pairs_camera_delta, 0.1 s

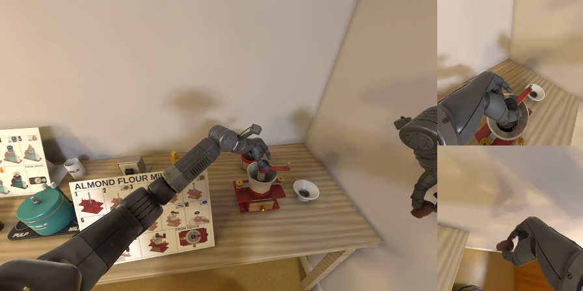R 508 145 437, -3 86 51, 97 15 -19, 13, tips 15 27 124, 15 65 125, 6 45 63, -10 43 56, -22 41 51. L 179 59 669, 59 75 28, -39 58 -72, 29, tips 18 -14 124, 16 -74 125, 6 -43 74, -10 -40 66, -21 -39 60. Base. Camera 693, -1 -78 -63

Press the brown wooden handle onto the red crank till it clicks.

R: position x=-2 y=-1 z=+0 rotation rx=-0.1 ry=+0.1 rz=-0.1 grip=-13 thumb thumb_x=+1 thumb_y=+15 thumb_z=-4 index index_x=+2 index_y=-15 index_z=-4 middle middle_x=+0 middle_y=+0 middle_z=+0 ring ring_x=+0 ring_y=+0 ring_z=+0 little little_x=+1 little_y=-1 little_z=+1 | L: position x=-26 y=-7 z=+8 rotation rx=+0.2 ry=-0.2 rz=-0.2 grip=-3 thumb thumb_x=-4 thumb_y=-4 thumb_z=+0 index index_x=-1 index_y=-1 index_z=+0 middle middle_x=-1 middle_y=+0 middle_z=-1 ring ring_x=+0 ring_y=+0 ring_z=-1 little little_x=+0 little_y=+0 little_z=-1 | base forward=+0 left=+0 turn_left=+0.0
